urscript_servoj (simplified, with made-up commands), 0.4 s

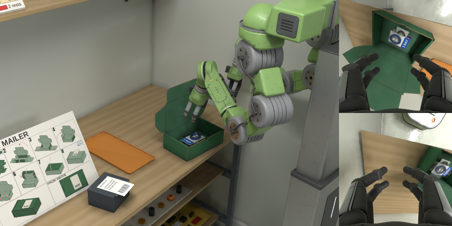R joints 13 -7 54 62 57 -131 -74, 521 -263 163, 10 13 -99, -35 93 9, 34, tips 19 -25 147, 18 25 147, -18 24 146, -18 -24 146. L joints -20 -35 64 85 37 -106 -16, 470 35 204, 39 -21 -90, -26 91 -33, 77, tips 18 48 147, 18 -45 147, -18 -46 147, -18 45 146. Torso joints 799. Base. Camera -657 1293 1091, 63 -62 -47, -69 -72 3
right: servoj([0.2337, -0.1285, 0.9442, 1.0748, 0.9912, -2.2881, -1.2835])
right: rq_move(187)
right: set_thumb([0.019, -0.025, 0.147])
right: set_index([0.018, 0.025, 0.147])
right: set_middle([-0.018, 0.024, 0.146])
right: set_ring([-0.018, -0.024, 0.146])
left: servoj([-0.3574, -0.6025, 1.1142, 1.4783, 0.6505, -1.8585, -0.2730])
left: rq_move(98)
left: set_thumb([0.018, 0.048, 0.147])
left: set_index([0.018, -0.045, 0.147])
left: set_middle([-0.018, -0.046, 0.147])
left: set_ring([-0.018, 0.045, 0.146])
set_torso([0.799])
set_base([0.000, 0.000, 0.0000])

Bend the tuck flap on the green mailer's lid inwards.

right: servoj([0.2211, -0.1621, 1.0515, 1.0977, 1.2232, -2.4027, -1.4421])
right: rq_move(186)
left: servoj([0.0017, -0.4263, 1.4181, 1.0468, 1.2781, -2.2517, 0.0595])
left: rq_move(154)
left: set_thumb([0.018, 0.037, 0.147])
left: set_index([0.018, -0.026, 0.147])
left: set_middle([-0.018, -0.027, 0.147])
left: set_ring([-0.018, 0.026, 0.147])
set_base([0.000, 0.000, 0.0002])
